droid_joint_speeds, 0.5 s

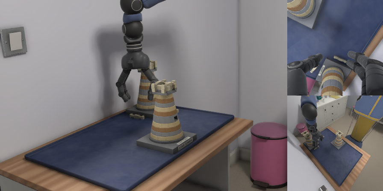R joints 102 29 -119 89 -67 11 129, 845 -184 118, -1 0 -100, 94 35 -1, 74, tips 0 -49 177, 15 48 178, -15 48 178. Torso joints 703. Base. Camera -23 945 515, 58 -77 -27, -81 -58 -7

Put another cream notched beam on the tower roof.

[-0.13, -0.04, -0.03, -0.27, 0.08, 0.01, 0.16, 0.51, 0.000, 0.000, 0.000, 0.000, 0.000, 0.000, 0.000, 0.000, 0.000, 0.000, 0.000, 0.000, 0.000]
